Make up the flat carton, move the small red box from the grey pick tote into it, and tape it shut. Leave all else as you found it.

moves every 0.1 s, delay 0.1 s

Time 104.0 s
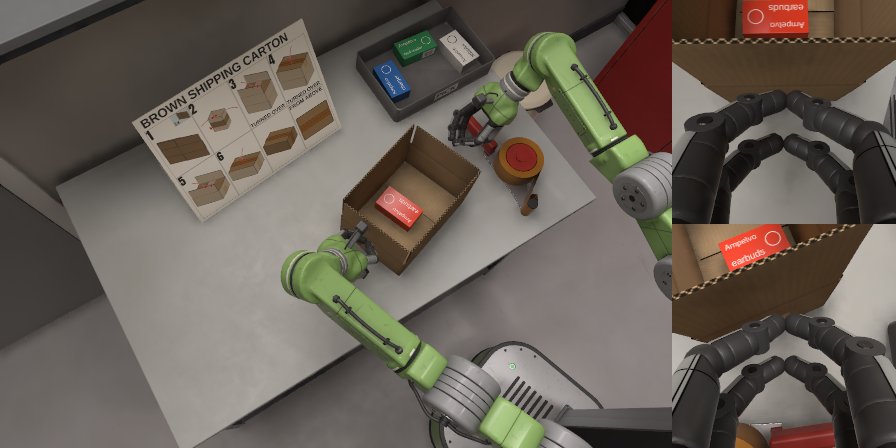C571 R578768393450582472452500588000t518494647i518508648m482507648r482493648e649719344 L522768329537582543575500434000t518508646i518495646m482493645r482508645e560728256

Rt500512495i500484492m500484492r500516492
R499499498t500506497i500492496m500491496r500508496
Rt500503499i500496498m500495498r500504498
Rm500496498
Rt500503498
hold
R500499497t500503498 L502499500
R494499491i500495497e496506496 L508500506501500499500e499498502
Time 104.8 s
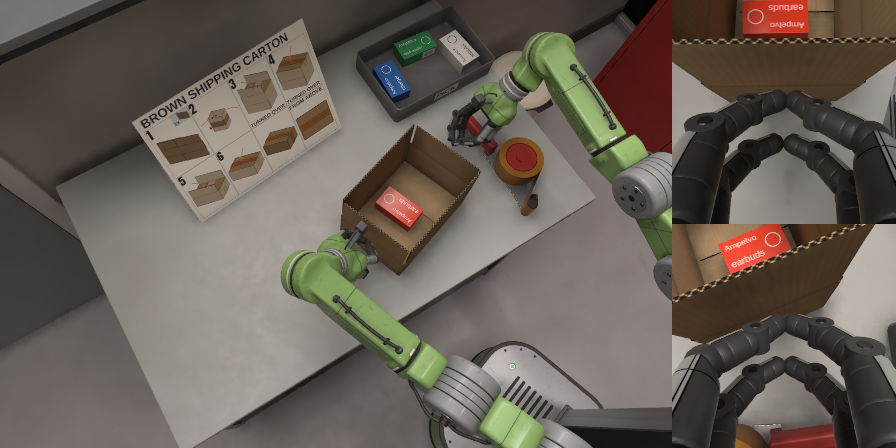C571 R578768393450582472452500588000t518495646i518507647m482506647r482494647e649719344 L522768329537582543575500434000t518508646i518495646m482493645r482508645e560728256

R487499483500499500500i500496498 L514499514e504500508
R482498479500493500500t500503498r500504497 L519497518r500499500e506501511
R481496479500487500500 L520495520t500497499e507500512
R480499479500484500500t500502499 L521499521i500504499
R479505477500483501500t501509495i500484491m500484491r500516491 L523505523m500501500
